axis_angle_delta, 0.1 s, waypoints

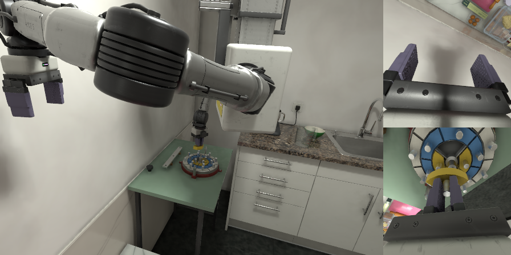R 142 -430 986, 0 0 -100, -83 -56 0, 13. L 525 358 1427, 0 0 -100, 0 100 0, 94. Base. Camera 183 813 1572, 1 -93 -36, -100 -3 6

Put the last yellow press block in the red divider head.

right position: 0.1 -2.0 -6.0; rotation: 0.00 0.00 1.00 2.5; gripper: 0.0
left position: 0.0 0.0 0.1; rotation: 0.98 0.19 -0.09 0.1
base: 0.0 0.0 0.0
